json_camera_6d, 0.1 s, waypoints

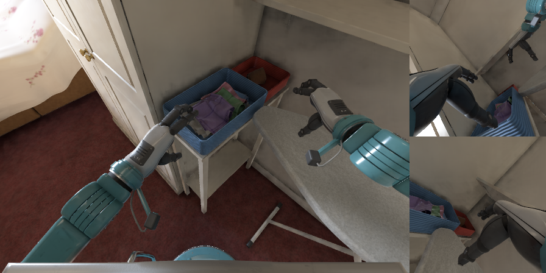R 251 -66 477, -5 2 100, -5 -100 2, 96, tips 15 -12 123, 21 104 125, 4 106 125. L -47 -3 427, 46 -21 86, -33 86 39, 96, tips 16 12 123, 21 -105 124, 4 -106 125. Base. Head 0 54. Camera 1352, 0 -58 -81
{"right": {"position": [0.251, -0.066, 0.477], "rotation": [-0.998, 0.053, -0.046, -0.054, -0.998, 0.021], "gripper": 0.096, "thumb": [0.015, -0.012, 0.123], "index": [0.021, 0.104, 0.125], "middle": [0.004, 0.106, 0.125]}, "left": {"position": [-0.047, -0.003, 0.427], "rotation": [0.823, 0.463, -0.329, -0.329, 0.861, 0.389], "gripper": 0.096, "thumb": [0.016, 0.012, 0.123], "index": [0.021, -0.105, 0.124], "middle": [0.004, -0.106, 0.125]}, "base": [0.000, 0.000, 0.000], "head": [-0.001, 0.950]}

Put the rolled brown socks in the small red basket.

{"done": true}
